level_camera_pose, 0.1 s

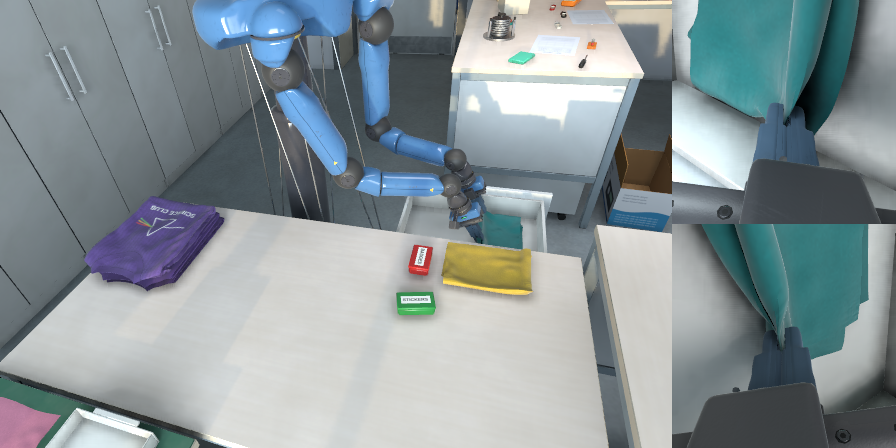R 396 995 1114, 48 87 -16, 82 -50 -27, 4. L 445 995 1263, 47 87 -15, -83 49 27, 3. Base. Camera 1713, -5 63 78, 100 8 0
R599749528548587484582450473004 L611749566547587485417549527003 B500500500

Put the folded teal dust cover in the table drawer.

R599749528548586484582450473008 L611749566547587485417549526018
